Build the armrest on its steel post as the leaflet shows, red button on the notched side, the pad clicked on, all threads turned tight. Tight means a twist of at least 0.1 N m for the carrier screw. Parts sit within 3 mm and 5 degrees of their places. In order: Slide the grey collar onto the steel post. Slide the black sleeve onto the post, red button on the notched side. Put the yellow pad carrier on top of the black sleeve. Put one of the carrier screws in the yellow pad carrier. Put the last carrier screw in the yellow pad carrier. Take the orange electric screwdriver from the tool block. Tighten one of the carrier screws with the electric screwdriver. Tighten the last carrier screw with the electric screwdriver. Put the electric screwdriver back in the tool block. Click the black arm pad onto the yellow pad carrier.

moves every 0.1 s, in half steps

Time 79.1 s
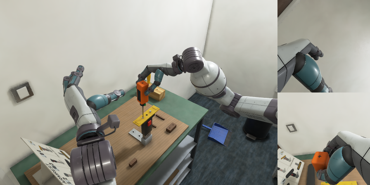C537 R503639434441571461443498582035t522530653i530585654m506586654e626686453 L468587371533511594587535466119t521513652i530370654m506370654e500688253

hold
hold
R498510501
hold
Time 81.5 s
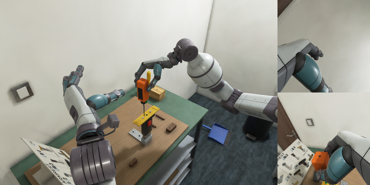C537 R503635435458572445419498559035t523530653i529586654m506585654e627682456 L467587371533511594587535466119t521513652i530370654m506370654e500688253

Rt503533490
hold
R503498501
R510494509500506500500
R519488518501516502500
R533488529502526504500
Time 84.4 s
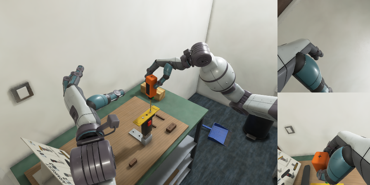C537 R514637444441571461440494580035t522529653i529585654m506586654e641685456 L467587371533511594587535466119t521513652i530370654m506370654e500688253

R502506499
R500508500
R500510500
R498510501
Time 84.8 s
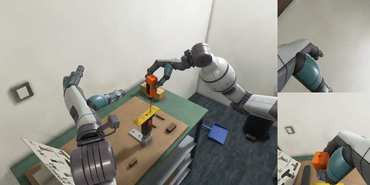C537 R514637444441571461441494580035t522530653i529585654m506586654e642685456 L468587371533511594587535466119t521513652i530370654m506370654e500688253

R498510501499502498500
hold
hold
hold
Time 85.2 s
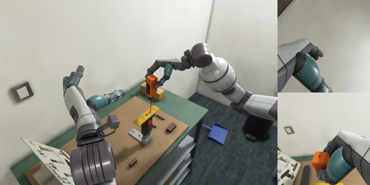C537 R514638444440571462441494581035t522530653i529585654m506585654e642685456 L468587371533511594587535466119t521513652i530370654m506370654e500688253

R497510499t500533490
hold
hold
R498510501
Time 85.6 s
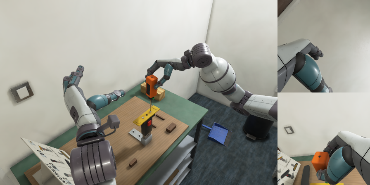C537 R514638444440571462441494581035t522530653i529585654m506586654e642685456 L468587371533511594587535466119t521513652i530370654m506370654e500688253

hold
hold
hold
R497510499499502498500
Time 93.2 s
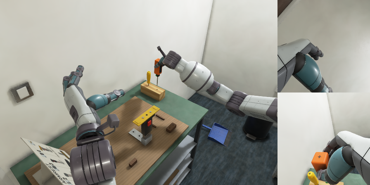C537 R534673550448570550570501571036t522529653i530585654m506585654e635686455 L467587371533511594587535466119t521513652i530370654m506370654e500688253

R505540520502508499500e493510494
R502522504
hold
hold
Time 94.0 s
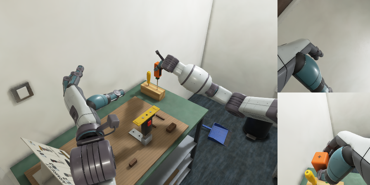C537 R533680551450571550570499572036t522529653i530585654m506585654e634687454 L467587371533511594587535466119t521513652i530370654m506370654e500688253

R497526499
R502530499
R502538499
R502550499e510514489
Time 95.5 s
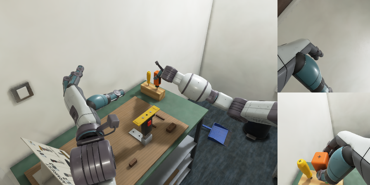C537 R533697551450571549570499572037t522528653i530585654m506586654e637693450 L467587371533511594587535466119t521513652i530370654m506370654e500688253

hold
Rt501501500i500501500m500501500
Rt501500500i500501500m500501500
Rt501496500i500505500m500505500
Rt500492499i500510500m500509500
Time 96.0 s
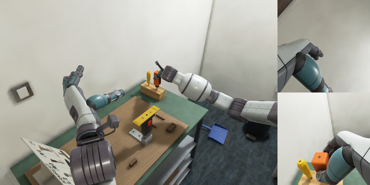C537 R533697551450571550570499572045t522524654i530589655m506590654e637693450 L467587371533511594587535466119t521513652i530370654m506370654e500688253

Rt500493500i500508500
Rt499497500i500504500m500504500
Rt500501500
hold
Rt500501500
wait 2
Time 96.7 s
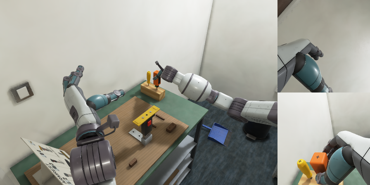C537 R533697551450571550570499572055t522520653i530596655m506596654e637693450 L467587371533511594587535466119t521513652i530370654m506370654e500688253

R506476493t500496500i500503500m500504500
R513448485t500494500i500506500m500506500
R519422478i500505500m500505500e514482516
R515416469t500499500i500501500m500501500e508478518
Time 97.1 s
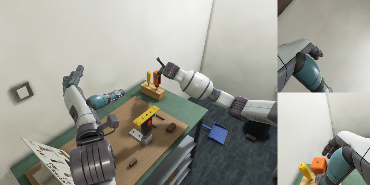C537 R535688548450571550570499572064t522516653i530600655m506601654e638691451 L467587371533511594587535466119t521513652i530370654m506370654e500688253

R488428448497498499500t500498500i500502500m500502500e487486510
R456450426497496497500t500495500i500505500m500505500e460498498
R431470410496496495500t500491500i500509500m500509500e441504491
R420480404496496495500t500490500i500510500m500510500e431504487
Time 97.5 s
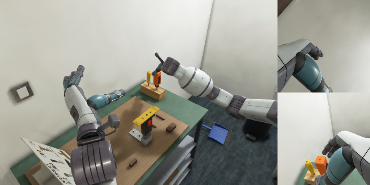C537 R528676534450572547568499573074t521511653i530605655m506606654e632690452 L468587371533511594587535466119t521513652i530370654m506370654e500688253

R417482403496496495500e426504482
R421482402496496495500t500496500e423502480
R421482402496494495500e422500478
R422484403496494495500e423500475
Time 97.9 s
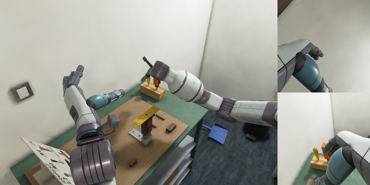C537 R511672513451575544566499575087t521504653i530612655m506612654e617690448 L467587371533511594587535466119t521513652i530370654m506370654e500688253

R420488404496494495500e422498472
R420490404e423498469
R422500403497496497500e425498464
R422510403496494495500e427502460
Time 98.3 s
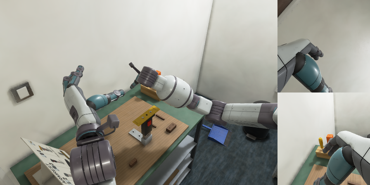C537 R495671493452577541564499577088t521504653i530612655m506612654e600690441 L467587371533511594587535466119t521513652i530370654m506370654e500688253

R424520405496494495500e432504456
R425534406496494495500e437508452
R427544410496494495500e444510448
R430552413496494495500e450512446
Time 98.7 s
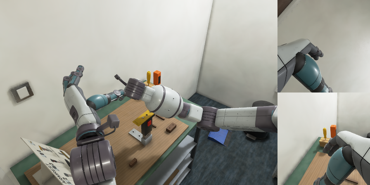C537 R481676475453580537561499579088t521504653i530612655m506612654e587691431 L467587371533511594587535466119t521513652i530370654m506370654e500688253

R435560417497496497500e456514445
R435566419497496497500e459516444
R438570420498496496500e461516443
R438572420498494496500e460512441
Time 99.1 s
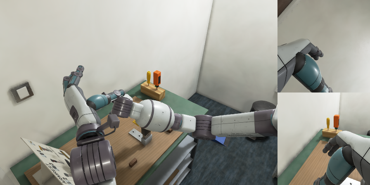C537 R465692455455583534558499581088t521504653i530612655m506612654e577694419 L467587371533511594587535466119t521513652i530370654m506370654e500688253

R438572420497494497500e462508440
R436570421497494497500e460506439
R438570420496496495500e457502438
R438570420496496495500e456498436
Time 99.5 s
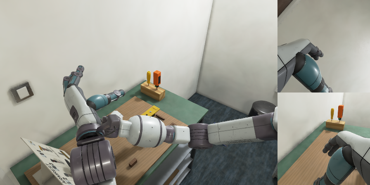C537 R453705441456584530555499583088t521504653i530612655m506612654e569696406 L467587371533511594587535466119t521513652i530370654m506370654e500688253

R439566422497496497500e458494436
R442566425497494497500e461492438
R453554440e470490452
R469536459e478486475
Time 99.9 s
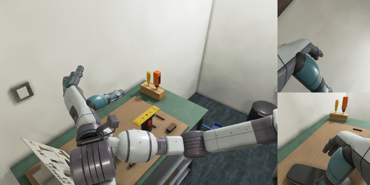C537 R440720424458587527553499585088t521504653i530612655m506612654e560693393 L467587371533511594587535466119t521513652i530370654m506370654e500688253

R485518481498498501500e489490494
hold
hold
hold
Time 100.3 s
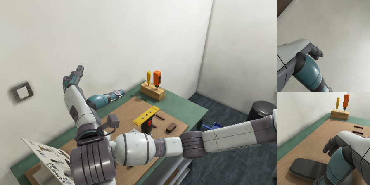C537 R437723421457587526552500585088t521504653i530612655m506612654e558692393 L467587371533511594587535466119t521513652i530370654m506370654e500688253

R500518500t500502500i500498500m500498500
R499536498t500505500i500495500m500495500
R497542499t500505500
R493534503t500505500m500499500e497496503
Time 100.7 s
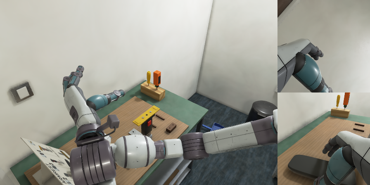C537 R437728420457587526552500585082t521507653i530609655m506609654e559693391 L467587371533511594587535466119t521513652i530370654m506370654e500688253

R492532506t501517500i499489500m500495500e493486514
R494530505498500501500t500502500i500498500m500499500e495488509
R497518503t500497500i500501500e496496502
Rt499492500
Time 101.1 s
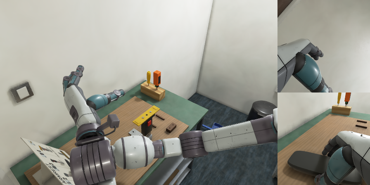C537 R435735421457587526552501585071t522513653i530604655m506606654e558691392 L467587371533511594587535466119t521513652i530370654m506370654e500687253

Ri500503500
Rt500501500i500498500m500498500
Rt500506500i500494500m500495500
Rt500510500i500491500m500491500
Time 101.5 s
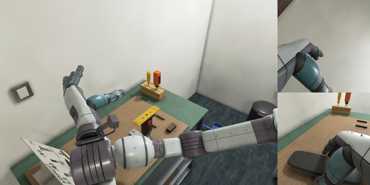C537 R436735421457587525552501585075t521510654i530605655m506606654e558691393 L467587371533511594587535466119t521513652i530370654m506370654e500688253

Rt500511500i500495500m500489500
Rt500498500i500495500m500495500
Rt500505499i500495499m500499499
Rt501522497i500486498m500494498
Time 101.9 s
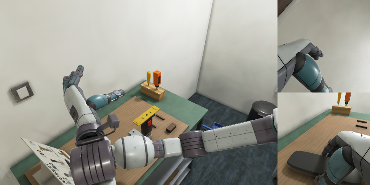C537 R436735421457587525552501585063t521514653i530597654m506599654e558691393 L467587371533511594587535466119t521513652i530370654m506370654e500688253

Rt503539492i500478496m500490497
Rt503542490i499476495m500487497
R500500500t504542490i499473495m500484497
Ri499472494
hold
Rt503541490i500473495
R500496500t503537492i500477496m501487497
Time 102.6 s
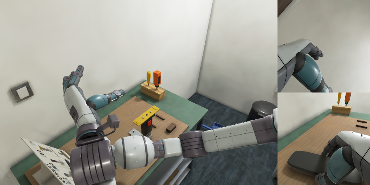C537 R436734421457587526552501585060t522517653i530596655m505599654e558691393 L467587371533511594587535466119t521513652i530370654m506370654e500688253

R501474502t502534493i500479496m501488497
R505446506500496500500t502531494i499480496
R521418521500482500500t502529495i499482497m500489498
R540404535500468500500e560514591
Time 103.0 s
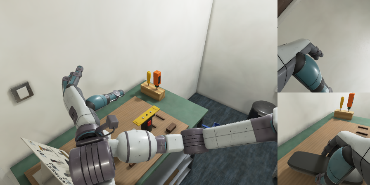C537 R438722424455587522545500589060t521517653i530596655m506599655e561692398 L467587371533511594587535466119t521513652i530370654m506370654e500687253

R552398547500458500500t502528495e576512611
R555396550500454500500e580502611
R556398552497452499500t502531494i500481496e581494608
R553392551498450501500t502534493i500478496m501487497e578482605
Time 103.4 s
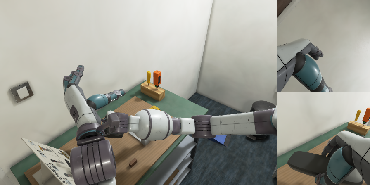C537 R449700434450587506513500599060t521517653i530596655m505599655e577693420 L467587371533511594587535466119t521513652i530370654m506370654e500688253

R553394551500450500500t502536492i499477495e577474599
R554392552500450500500m501486497e574466592
R554392552498450501500e571458586
R556394552498450501500e569454581
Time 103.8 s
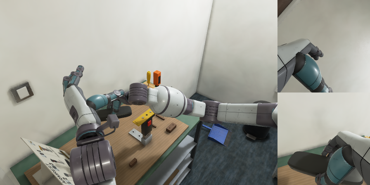C537 R461678443451586489478499597060t521517653i530596655m506599655e592686440 L467587371533511594587535466119t521513652i530370654m506370654e500688253

R563398548498450501500e574452577
R573408542498448501500t503534493i500478496m501487497
R595434526498450501500
R610466506498456501500t502533493i500479496
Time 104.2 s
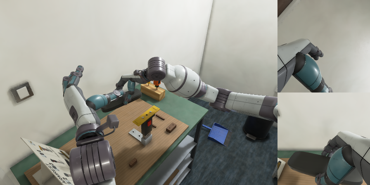C537 R478661449458587473445499584060t521517653i530596655m506599655e610678454 L467587371533511594587535466119t521513652i530370654m506370654e500688253

R615504484498466501500
R611532468497474499500t502532494i499480496m500488497
R601550461497480499500
R587550463497482499500e613506507
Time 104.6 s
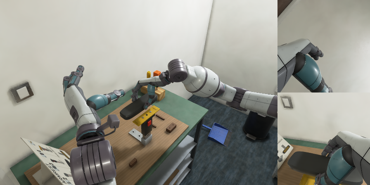C537 R501668442463586466431499573060t521517653i530596655m506599655e635680459 L467587371533511594587535466119t521513652i530370654m506370654e500688253

R561548475497488499500
R534540487497494499500
R513526494
R502510499
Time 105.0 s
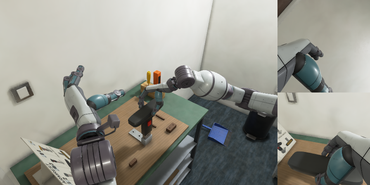C537 R507675440464586464428499570060t521517653i530596655m506599655e648681458 L467587371533511594587535466119t521513652i530370654m506370654e500688253

hold
hold
R503506501499500503500
R503512503498500505500
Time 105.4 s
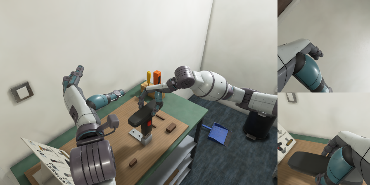C537 R507676440464586464428499570060t521517653i530596655m506599655e648681458 L467587371533511594587535466119t521513652i530370654m506370654e500687253

R503516503
R501514502
R500514500
R500512500
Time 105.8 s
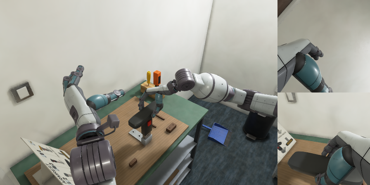C537 R508679440463585463428499570060t521517653i530596655m506599654e651683457 L467587371533511594587535466119t521513652i530370654m506370654e500687253

R500506500501500502500
hold
Rt502533493i499479496
hold
R500504500t502534493m501487497
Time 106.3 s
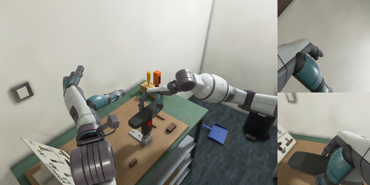C537 R508679440462585463428498570060t521517653i530596655m506599654e651683457 L467587371533511594587535466119t521513652i530370654m506370654e500688253

R500510500t502535493i500478496
R500514500
R500520500
R498524501
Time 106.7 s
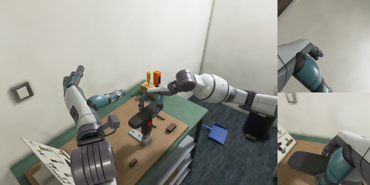C537 R508679440461585464428497570060t523517653i531596655m506599654e652683457 L468587371533511594587535466119t521513652i530370654m506370654e500688253

R498526501
R497528499
R497528499t501537492i498476495
R497530499t501538491i498475495m499486497
Rt501539491
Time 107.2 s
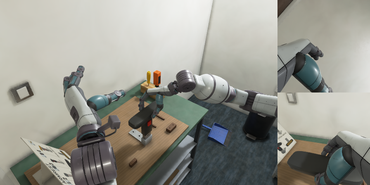C537 R508680440461585464428497569060t524517653i531596655m507598654e653684456 L468587371533511594587535466119t521513652i530370654m506370654e500688252

R497532499t501540490i498474494
Rt501540491
hold
hold
R496518500t501538491i499474495
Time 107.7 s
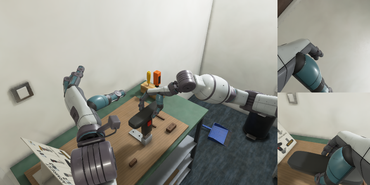C537 R508680440461584464428496569060t524517653i531597654m506599654e653684456 L468587370533511594587535466119t521513652i530370654m506370654e500688252

R496506500
R496496500
R497486499t501537492i499476495m500487497
R497486499t502536493i499478496
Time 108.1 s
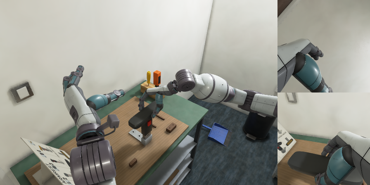C537 R508679440462585463428498569060t522517653i530596655m505599654e651683457 L467587371533511594587535466119t521513652i530370654m506370654e500688253

R500488500t503533493i499480496m501488497
Rt503530495i499482497m501489498
Rt503528495i499483497
Rt503527496i499484497m500490498
R500502500t503526496
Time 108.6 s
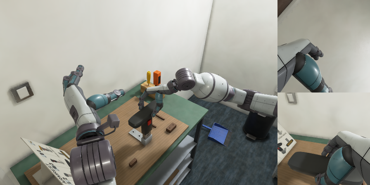C537 R507677440462585463428498570060t521517653i530596655m505599655e651683457 L467587371533511594587535466119t521513652i530370654m506370654e500687253

R500506500500498500500t504528495
R501510502t504532494i500481497m501488497
R501510502499498498500t504534493i500480496
R500508500t502516498i500490499m500494499
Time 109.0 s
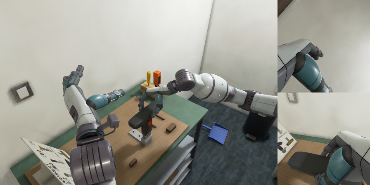C537 R507679440463585463427498569060t522517653i530596655m505599655e651683457 L467587371533511594587535466119t521513652i530370654m506370654e500687253

Rt499500500i499500500m499500500
R499504498500500500500t500499500i499501500m500501500
Rm500501500
Rt500499500i500501500m500501500
Ri500501500m500502500
